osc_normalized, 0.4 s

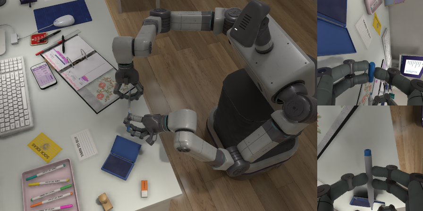R 742 -64 81, 7 29 -95, -95 30 3, 4, tips 0 -12 129, 12 10 130, -12 10 130. L 791 76 107, 78 -45 -44, 33 -29 90, 6, tips 0 14 129, 12 -9 131, -12 -9 131. Camera 854 587 988, -19 -53 -83, -94 34 1

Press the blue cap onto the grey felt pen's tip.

[0.015, 0.076, 0.016, 0.002, -0.002, 0.013, 1.00, 0.000, 0.000, 0.000, 0.000, 0.000, 0.000, 0.000, 0.000, 0.000, -0.020, -0.072, -0.011, -0.022, 0.033, 0.010, 1.00, 0.000, 0.000, 0.000, 0.000, 0.000, 0.000, 0.000, 0.000, 0.000]
